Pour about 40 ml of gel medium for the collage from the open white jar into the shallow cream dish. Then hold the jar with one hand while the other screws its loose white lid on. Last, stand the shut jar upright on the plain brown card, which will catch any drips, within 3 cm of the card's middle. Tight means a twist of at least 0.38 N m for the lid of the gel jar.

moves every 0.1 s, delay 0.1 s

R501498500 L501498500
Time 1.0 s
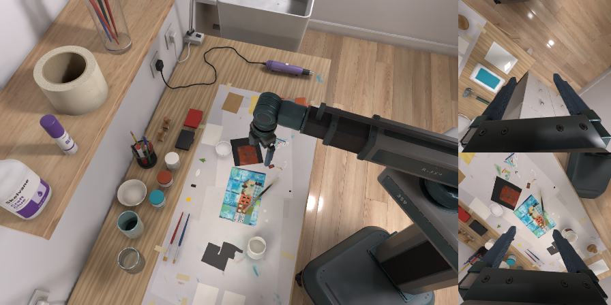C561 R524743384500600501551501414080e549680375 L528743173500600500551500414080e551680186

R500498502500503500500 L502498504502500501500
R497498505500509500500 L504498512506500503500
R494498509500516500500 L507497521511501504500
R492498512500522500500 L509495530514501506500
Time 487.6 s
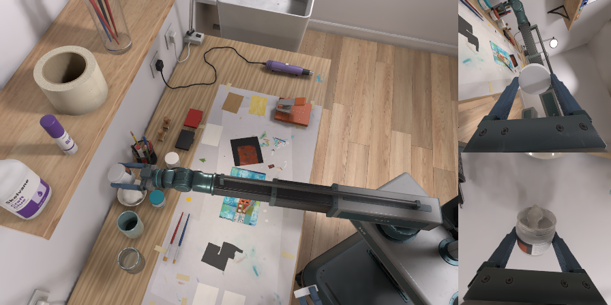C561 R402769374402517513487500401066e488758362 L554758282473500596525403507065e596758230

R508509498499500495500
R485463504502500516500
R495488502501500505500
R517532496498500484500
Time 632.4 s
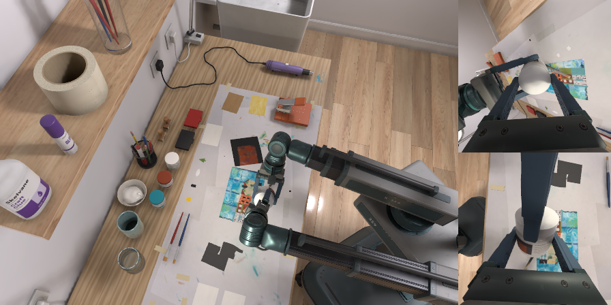C561 R531790361487590458405500530066e563733377 L530779357523572565461568438065e541733309

hold
hold
hold
hold
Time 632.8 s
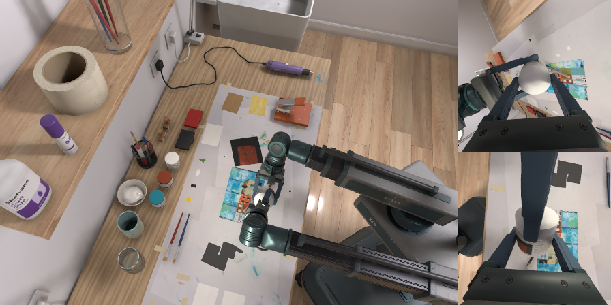C561 R531790361487590458405500530066e563733377 L530779357523572565461568438065e541733309

hold
L501499500503510509500
L501499500507520518500
L501499500508525522500
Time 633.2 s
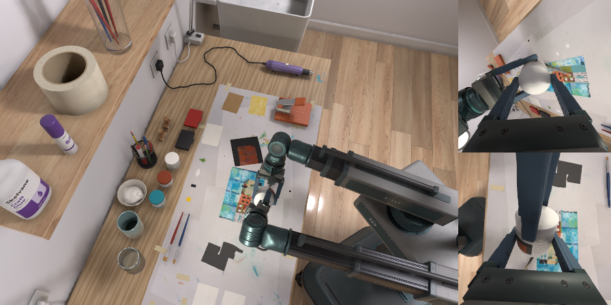C561 R531790361487590458405500530066e563733377 L530779357523572565445565447065e541733309

L502499500508525522500
R501498500 L501499500508524522500
L501498500508525522500
L501498500508525522500
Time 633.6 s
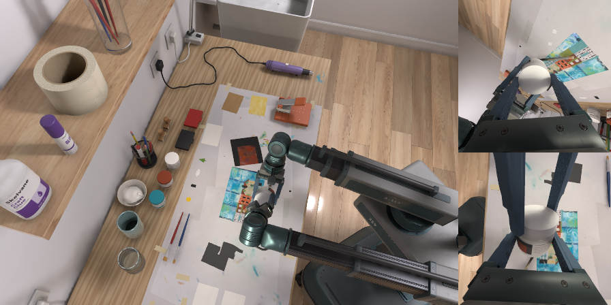C561 R531790361487590458405500530066e563733376 L530779357523573565414546479065e541733309

L501498500508525522500
L502498499509525522500
L502498499509525522500
L501498499508525522500
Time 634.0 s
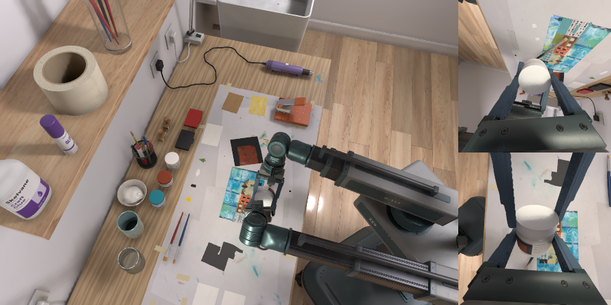C561 R531790361487590458405501531066e563733376 L530779357522573565403516515065e541733309

L501498500508525522500
L501498499508525522500
L501498499508525522500
L501498499508526522500
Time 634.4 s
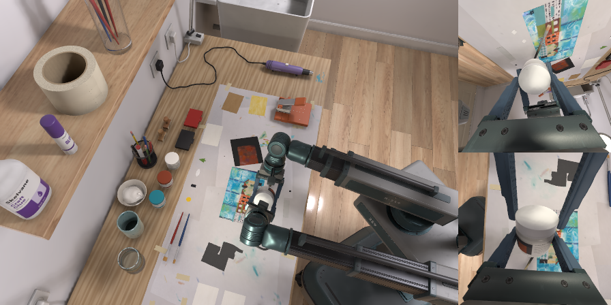C561 R531790361487590459405501531066e563733376 L530779357522573565414483548065e542733309

L501498499508526522500
L502498499508526522500
L502498499508525521500
R501498500500500500500 L501498500498493494500
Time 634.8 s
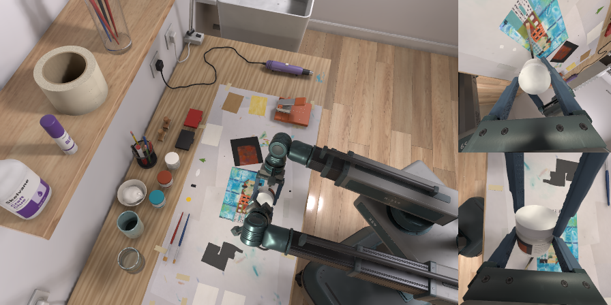C561 R531790361484590459406498533066e565733376 L530779358521573565442456568065e542733309

hold
hold
hold
hold
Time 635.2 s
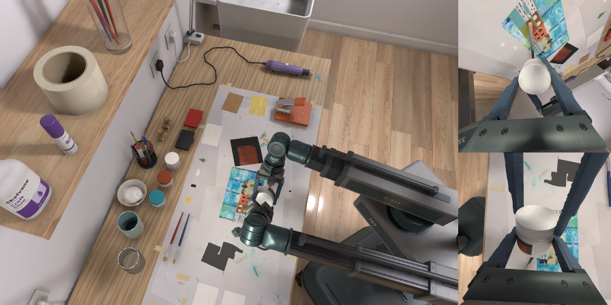C561 R531790361487590458405501531066e563733376 L530779358522573565431465563065e541733309

L501499499499499499515
R501498500501503502500
hold
hold
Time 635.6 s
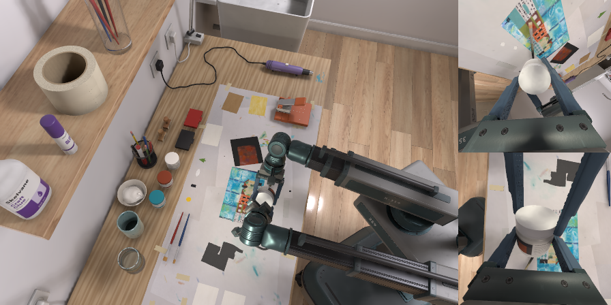C561 R531790361486590459405500532066e564733376 L530779357522573565431465563072e541733309

hold
hold
R501498499500499499500 L501498500500499500500
hold
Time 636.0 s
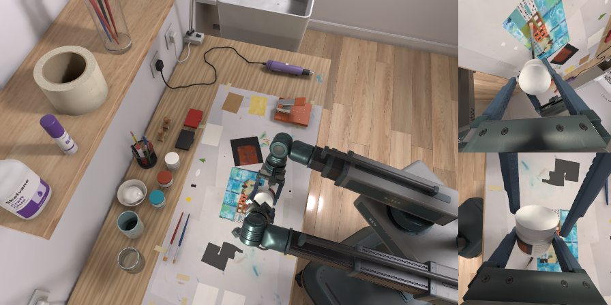C561 R531790361485590459406499533066e564733376 L530779357522573565430466562080e541733309

hold
hold
hold
hold
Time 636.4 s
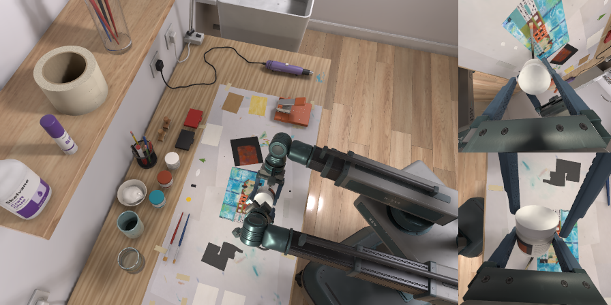C561 R531790361486590459405500532066e564733376 L530779357522573565429466562080e541733309

hold
hold
R503502507504500499500 L500492495504500499500
R504504517507501498500 L500486489508500498500
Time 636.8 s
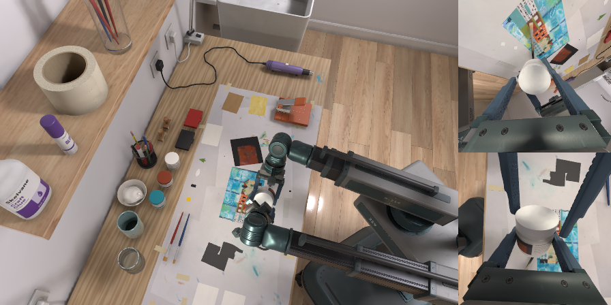C561 R532790362486591461405500532066e564733376 L530778357522572566429465561080e541733308

R498503528506507501500 L504482483510498498500
R490499538504514504500 L511481481510496498500
R486497541502517506500 L516483483509496498500
R485495540500518507500 L516485485508496499500
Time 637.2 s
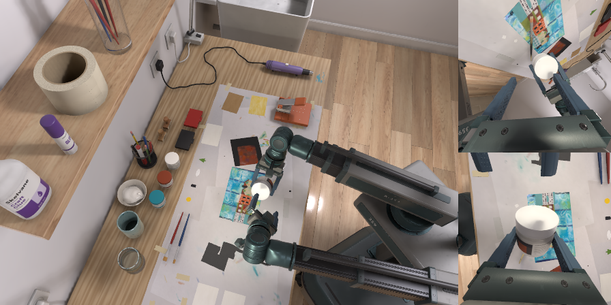C561 R528791376477592469412494547066e565733383 L533772350521561576426459553080e545733296

R485493538499518508500 L516487487507496500500
R485491538498518509500 L517487488507495500500
R486490539498518509500 L517487489506495500500
R487490540498518509500 L516488489506496500500
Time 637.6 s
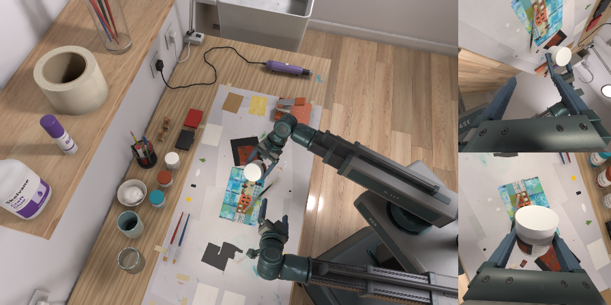C561 R522788392459588475428486568066e569733393 L539767345516554583422455544080e555733288

R488489540498517509500 L516488489506496500500
R489488540498517509500 L516488489506496500500
R490487541498517509500 L516487489506495500500
R490486542498517509500 L516487489506495500500
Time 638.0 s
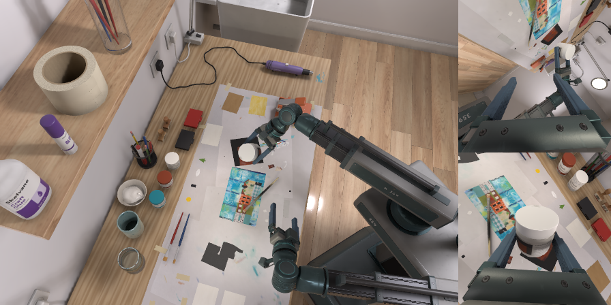C561 R517784410443581484449481584066e572733403 L546762340510546588420451535080e565733282

R491485542498517509500 L517487489506496500500
R492485543498517509500 L516487488506496500500
R492484543498517509500 L516487488506496500500
R492483543498517510500 L516487488506495500500
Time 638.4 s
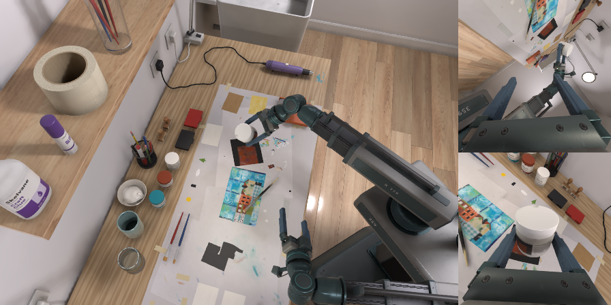C561 R513779428431572496474479594066e574733412 L552758336505539592418449526080e575733276

R492482544498517510500 L516486488506495500500
R492482544498517510500 L516486487506496500500
R492482545498517510500 L515486486506496500500
R491481544498517510500 L515485486506495500500
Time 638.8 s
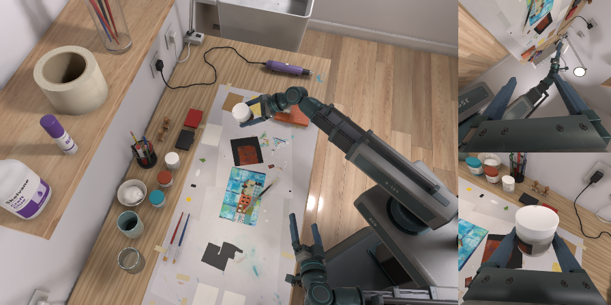C561 R509772446422562512500481598066e575733420 L558753330498531595417447516080e585733270

R491481544498517510500 L516484486507495500500
R490481544498517510500 L516484485507495500500
R489480544498516511500 L516485484507495500500
R488480544498516511500 L516485485507495500500
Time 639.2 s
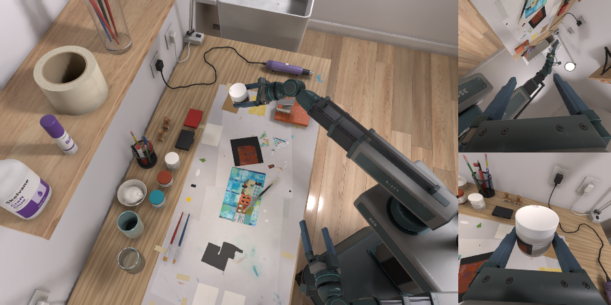C561 R505765465419551529526486596066e572733427 L564747324491521597416446504080e596733264

R490481543498515511500 L515485486506496500500
R492482541498514510500 L514486487506496500500
R495484536498512509500 L513488489505496500500
R498486530498511508500 L512490491504497500500
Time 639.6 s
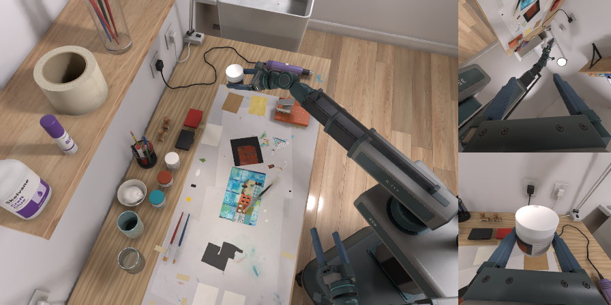C561 R501759482420540544546495589066e567733435 L570742319485513598416446494080e605733260

R500488524499509506500 L510492493503497500500
R500490519499507505500 L508493495503498500500
R500492513500504503500 L506495497
R501495507500502502500 L503496497501499500500
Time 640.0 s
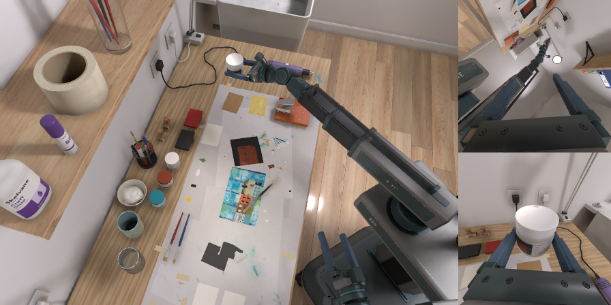C561 R500756491422535551555500584066e566733439 L573739317482509598416447490080e610733258

R501496503500501501500
hold
L501499500
hold
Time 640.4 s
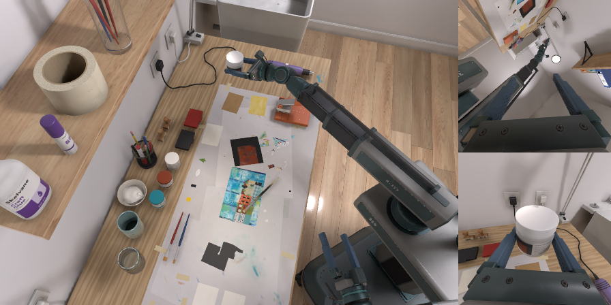C561 R501755492422534552555500583066e566733439 L573739317481509598416447489080e611733258

hold
hold
hold
R500498498
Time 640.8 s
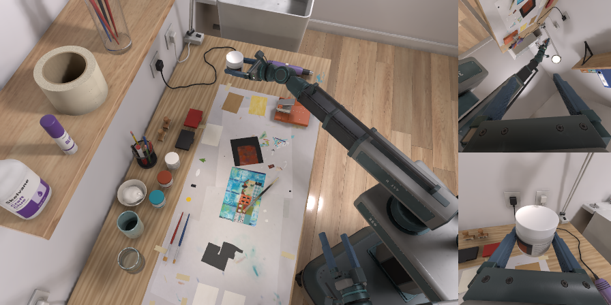C561 R500755492422534552555500583066e566733439 L573739317481509598416447489080e611733258

hold
hold
hold
R501499500 L501500499
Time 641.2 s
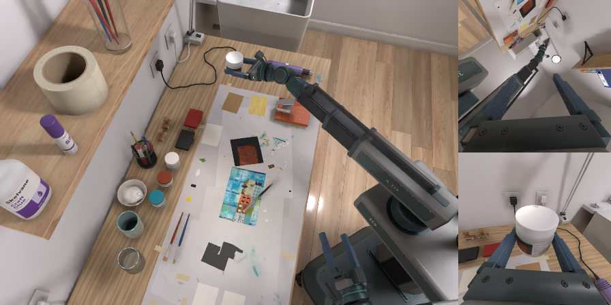C561 R500755492422535552555500583066e565733439 L574739317481509598416447489080e611733258

R501503500e500505500 L501504499e499505500
R501509499e500511500 L501509499e499511500
R501515499e500517500 L501516499e499517500
R501520499e500520500 L501521499e499520500
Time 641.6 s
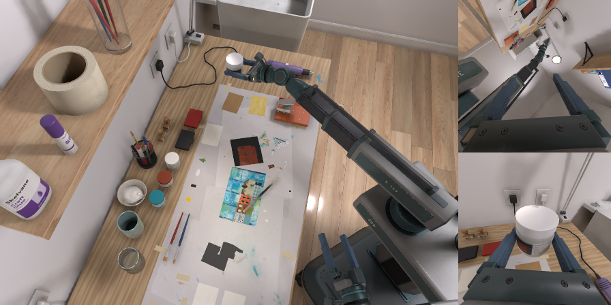C561 R500759492422535552555500583066e565737439 L574743317481509598416447489080e611737258

R501525499e499523501 L501526499e499523500
R501527499e499523501 L501528500e499523501
R501526500e499523501 L501527500e499523501
R501525500e499523501 L501526499e499523500
